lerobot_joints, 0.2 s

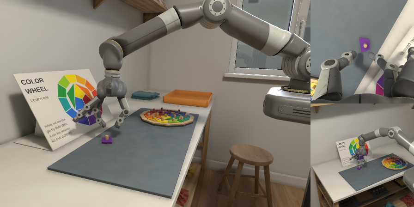R joints -27 58 8 60 -21 71 -24, 669 388 83, -2 9 -100, 81 58 4, 32, tips 0 -29 176, 30 124 157, 0 27 178, -30 124 157. Torso joints 711. Camera 121 934 341, 52 -82 -23, -84 -54 4
{"j1.pos": -26.6, "j2.pos": 58.2, "j3.pos": 7.7, "j4.pos": 60.2, "j5.pos": -21.2, "j6.pos": 70.8, "j7.pos": -23.9, "grip.pos": 21, "thumb_x.pos": 0.0, "thumb_y.pos": -28.8, "thumb_z.pos": 176.1, "index_x.pos": 30.3, "index_y.pos": 124.2, "index_z.pos": 156.8, "middle_x.pos": 0.0, "middle_y.pos": 26.6, "middle_z.pos": 177.8, "ring_x.pos": -30.3, "ring_y.pos": 124.2, "ring_z.pos": 157.5, "t1.pos": 711.4}

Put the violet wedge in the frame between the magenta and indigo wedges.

{"j1.pos": -28.5, "j2.pos": 60.1, "j3.pos": 6.7, "j4.pos": 58.0, "j5.pos": -20.1, "j6.pos": 69.8, "j7.pos": -17.8, "grip.pos": 21, "thumb_x.pos": 0.0, "thumb_y.pos": -29.1, "thumb_z.pos": 175.9, "index_x.pos": 30.3, "index_y.pos": 124.1, "index_z.pos": 156.9, "middle_x.pos": 0.0, "middle_y.pos": 26.7, "middle_z.pos": 177.8, "ring_x.pos": -30.3, "ring_y.pos": 123.8, "ring_z.pos": 158.2, "t1.pos": 711.4}
